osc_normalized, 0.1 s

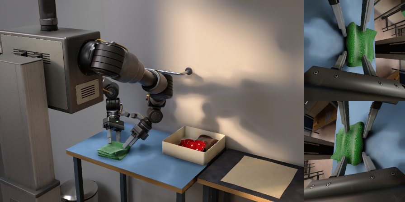R 437 -40 832, -53 45 -72, 85 27 -45, 46. L 436 42 832, -52 -41 -75, -85 22 47, 46. Base. Camera -898 -1089 1640, 79 53 -32, 56 -83 -1

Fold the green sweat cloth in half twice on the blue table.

[0.009, -0.011, 0.021, 0.000, 0.000, 0.000, 0.16, 0.009, 0.009, 0.021, 0.000, 0.000, 0.000, 0.17, 0.000, 0.000, 0.000]
